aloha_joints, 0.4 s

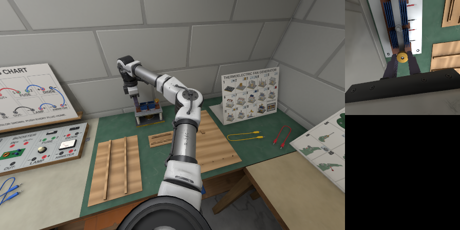R joints 25 96 -86 69 -86 96 -57, 859 107 136, 0 0 -100, -98 -21 0, 24. Torso joints 662. Base. Camera 252 -12 592, 72 -11 -69, -15 -99 0
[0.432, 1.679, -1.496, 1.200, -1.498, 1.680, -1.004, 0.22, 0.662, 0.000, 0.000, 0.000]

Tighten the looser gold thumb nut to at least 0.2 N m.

[0.432, 1.679, -1.496, 1.200, -1.498, 1.680, -1.047, 0.12, 0.662, 0.000, 0.000, 0.000]
